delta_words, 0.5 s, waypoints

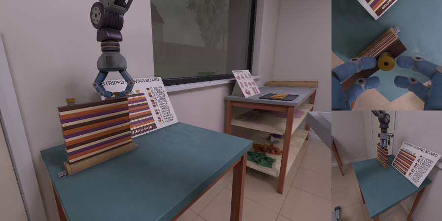R -177 77 565, 1 100 0, 99 -1 10, 29, tips 18 -23 130, 18 23 131, -18 20 130, -18 -20 130. Base. Camera 1132, -1 23 97, 100 4 0

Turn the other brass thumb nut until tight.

R right 17 away 12 ccw 66 close 1t500501500i500499500m500502500r500498500 B500500500
